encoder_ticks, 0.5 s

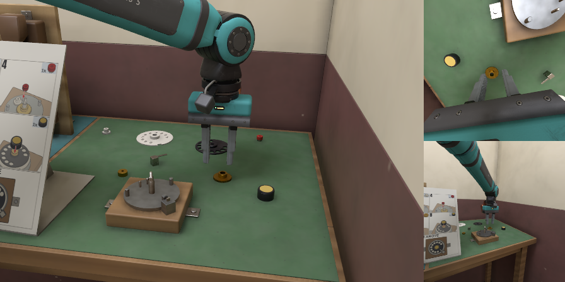R joints 57 2 109 0 69 -49, 377 -497 855, -1 1 -100, 14 99 1, 34. Camera -291 -452 1189, 91 -4 -41, -4 -100 2
2702,2067,3293,2047,2839,1488,34

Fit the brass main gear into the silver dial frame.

2700,2086,3289,2047,2820,1511,34
